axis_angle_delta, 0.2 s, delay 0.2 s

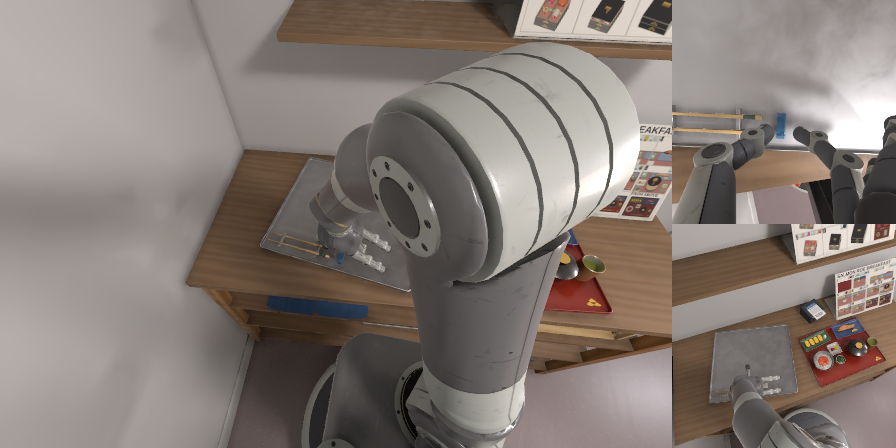R 410 228 72, 24 -3 -97, -13 -99 0, 25, tips 0 -25 176, 30 125 157, 0 23 178, -30 125 157. Base. Camera 11 171 766, 56 11 -82, 19 -98 0

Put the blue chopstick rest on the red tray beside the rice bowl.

position: 0.0 -0.1 -0.4; rotation: 0.96 -0.02 0.28 0.2; gripper: 2.5; thumb: 0.0 0.0 0.0; index: 0.0 0.0 0.0; middle: 0.0 0.0 0.0; ring: 0.0 0.0 0.0
base: 0.0 0.0 0.0
